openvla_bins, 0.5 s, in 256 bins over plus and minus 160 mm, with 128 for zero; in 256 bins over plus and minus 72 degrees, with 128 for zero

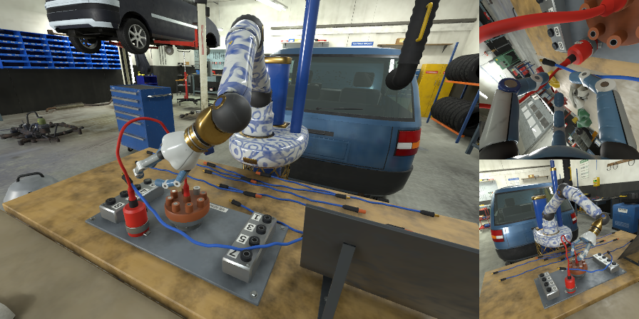R -208 31 510, -77 47 43, 13 78 -62, 38, tips 0 -27 146, 23 14 147, -23 13 147. Base. Camera 432, 3 -92 -39

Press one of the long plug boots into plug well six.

119 145 139 151 111 118 68 128 128 128 128 128 128 128 128 128 128 128 128
